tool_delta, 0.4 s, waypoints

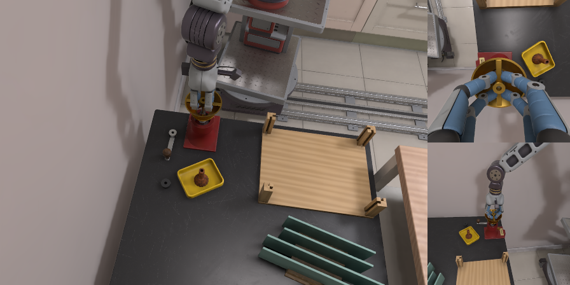R 14 750 591, 2 100 1, -12 2 -99, 5, tips 18 -10 147, 18 11 146, -18 11 146, -18 -10 146. Base. Camera 929, 5 85 52, 100 -6 0

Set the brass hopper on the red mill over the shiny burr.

R500500510500500500495t500511495i500483492m500484493r500516493
